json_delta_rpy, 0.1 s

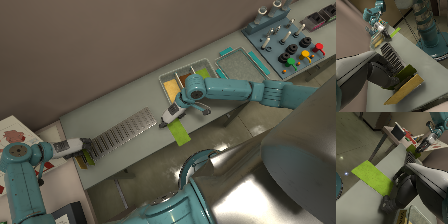R 349 130 9, 0 -1 -100, -9 100 -1, 36, tips 16 12 112, 15 82 113, 6 43 74. L 369 495 66, 1 -1 -100, -15 99 -1, 14, tips 15 -32 125, 21 -61 125, 4 -61 126. Base. Camera 134 204 786, 32 -9 -94, -40 -91 -5

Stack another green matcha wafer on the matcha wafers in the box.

{"right": {"position": {"x": -0.1, "y": -0.1, "z": -2.7}}, "left": {"position": {"x": -0.6, "y": 0.9, "z": -1.3}, "rotation": {"roll": 0.5, "pitch": 0.2, "yaw": 0.5}, "grip": 0.14}}
